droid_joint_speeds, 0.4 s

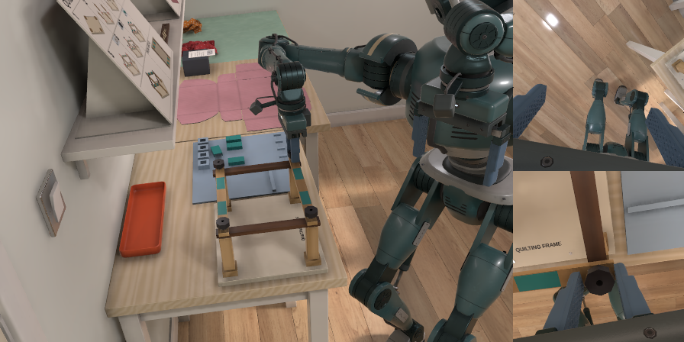R joints 94 72 -81 130 99 -99 90, 334 -272 162, 0 0 -100, -51 -86 0, 35. L joints 144 33 -119 79 -48 104 -141, 450 214 398, 0 0 -100, 0 -100 0, 110. Torso joints 334. Base. Camera 1086 547 840, -51 -66 -55, -76 65 -8

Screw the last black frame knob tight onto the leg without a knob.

[-0.09, 0.00, 0.10, 0.00, -0.02, -0.02, -2.09, 0.68, 0.00, 0.00, 0.00, 0.01, 0.00, -0.01, 0.00, 0.00, 0.002, 0.000, 0.000, 0.000]
